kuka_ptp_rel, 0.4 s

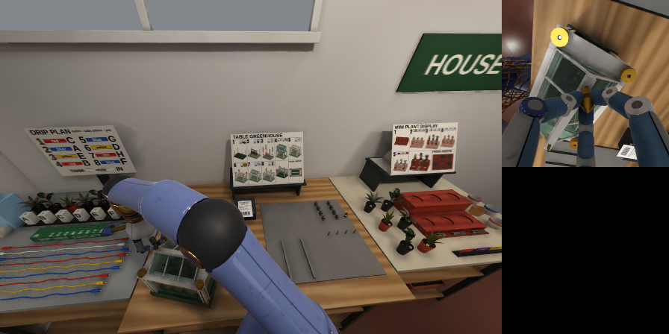R joints -58 34 -5 75 3 71 69, 369 438 260, 0 0 -100, 96 -28 0, 6, tips 0 -10 146, 12 7 146, -7 5 145. Torso joints 584. Base. Camera 27 143 805, 81 -8 -58, -9 -100 0

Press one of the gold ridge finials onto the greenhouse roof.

PTP_REL {A1 0.07, A2 0.35, A3 0.05, A4 1.24, A5 0.03, A6 -1.59, A7 -0.09}
GRIP(0.0)
SET_index({index_x -0.2, index_y -0.1, index_z -1.1})
